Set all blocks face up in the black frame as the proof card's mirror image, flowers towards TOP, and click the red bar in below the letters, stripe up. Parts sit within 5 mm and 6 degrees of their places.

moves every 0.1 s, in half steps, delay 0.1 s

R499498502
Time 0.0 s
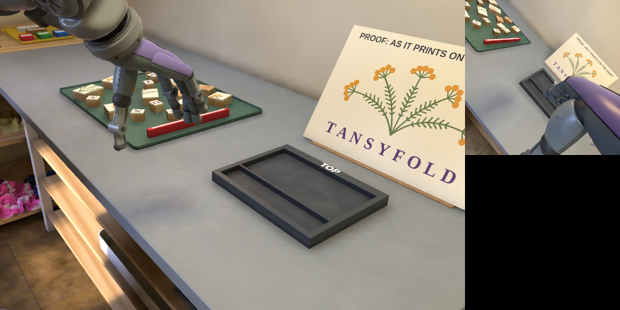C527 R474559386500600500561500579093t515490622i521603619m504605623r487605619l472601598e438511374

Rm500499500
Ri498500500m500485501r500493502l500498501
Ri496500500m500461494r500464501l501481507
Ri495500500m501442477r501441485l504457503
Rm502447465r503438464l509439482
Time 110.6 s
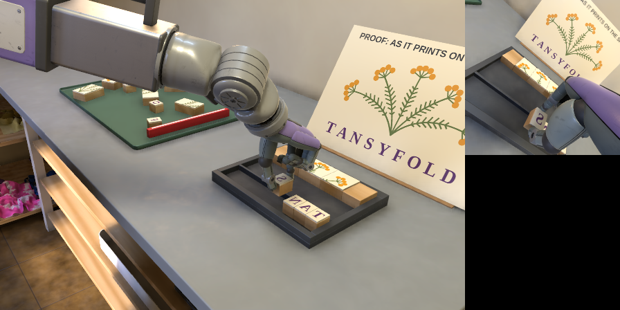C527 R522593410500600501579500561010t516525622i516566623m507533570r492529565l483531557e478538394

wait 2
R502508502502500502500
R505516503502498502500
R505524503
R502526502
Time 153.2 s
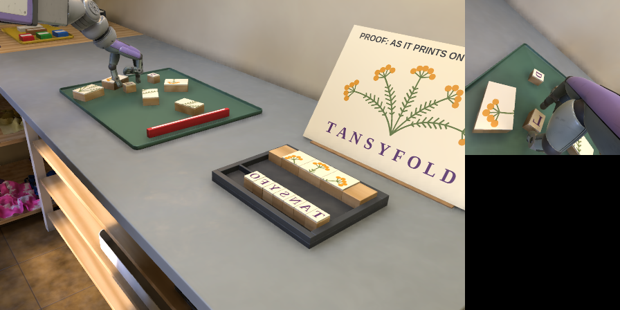C527 R427602561500600500582500557022t515519622i515576623m506536587r492532578l482532571e397545519

R500506498t500510500i500490500
Rt500505499i500495500m500500499r500499499l501500500
Rt501509497i501491498m500498496r500499496l501499497
Rt501512496i501488498l502499496
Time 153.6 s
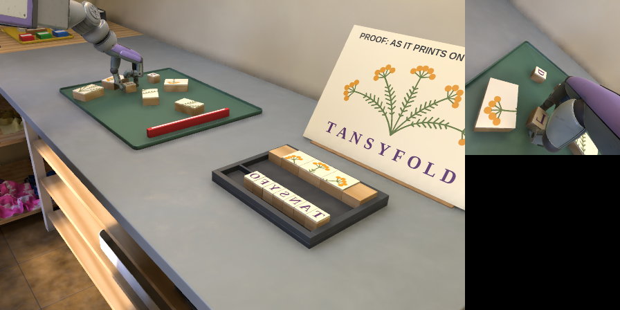C527 R427603561500600500582500557012t515526622i515569623m506536586r492531578l482532570e397546519

Rm500498496r500499496
Rt501512497i502488498m500498496r500499496l502500496
Rm500498496r500499496l502499496
R498496498m500499496r500499496
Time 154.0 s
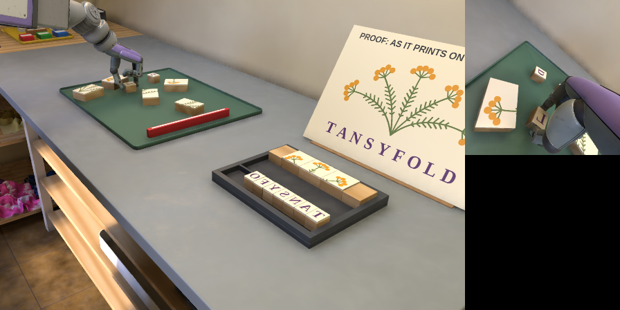C527 R427603561500600500582500557009t515527622i515568623m506534581r492530573l483531565e397546519

R498490498m500499496r500499496l501499496
R500480498m500499496r500499496
R502472498m500499496r500499496l500500497
R505464495m500499496r500499496l500500498
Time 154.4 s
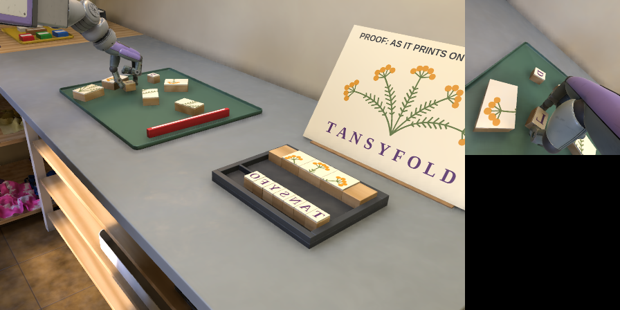C527 R427601561500600500582500557009t515527622i516568623m507533577r492529569l484530561e397543519

R513460488m500499496r500499496
R530464475m500500496r500500496l500501498
R546470463
R564472446
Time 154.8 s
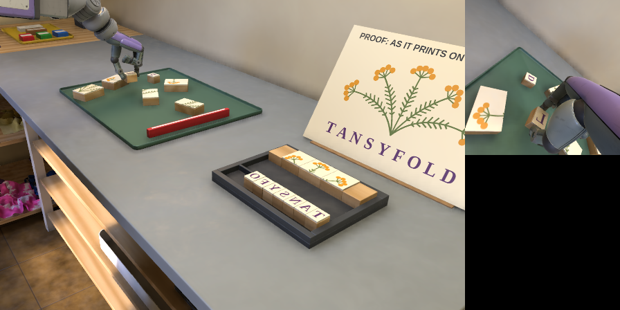C527 R431593558500600500582500557008t515527622i516568623m507532572r492528566l483530558e402537515

R579476430500498500500i501488498m500500498r499501498
R590484420
R590492416
R587498412
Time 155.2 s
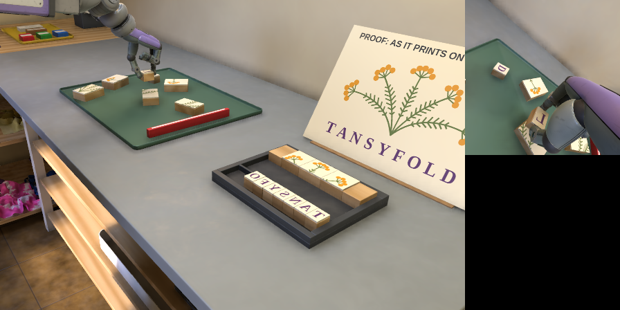C527 R448589544500600500582500558009t515527622i516568623m507532570r492529564l483531557e416534501

R584500409
R583498405498498500500
R580498400
R576498399
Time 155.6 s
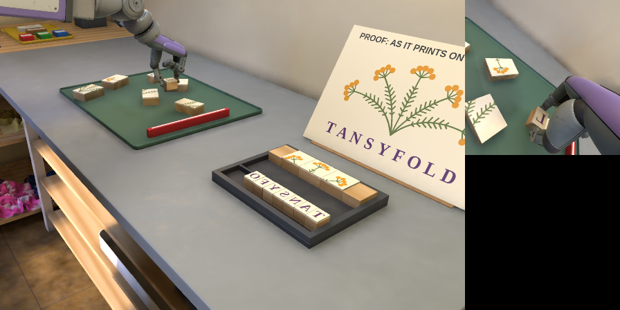C527 R465590525499600500581501559009t515527622i515568623m507532570r492529564l483531557e430534485

R572498398500500498500
R568498396
R565498391
R561498390498498500500
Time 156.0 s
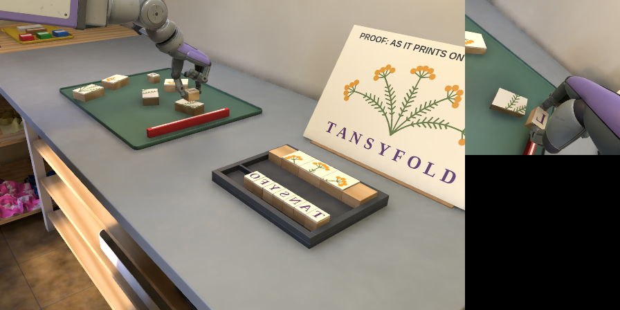C527 R480589504500600501581500559009t515527622i515568623m507532570r492529564l483531557e441534468

R560500388
R556500387
R552498384
R547498381
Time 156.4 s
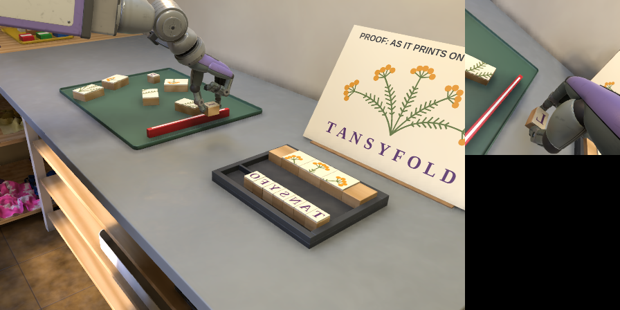C527 R492589480500600500580500560009t515527622i515568623m507532570r492529564l483531557e451534449

R545498381500498500500
R542500376
R537498377
R531498386498500500500
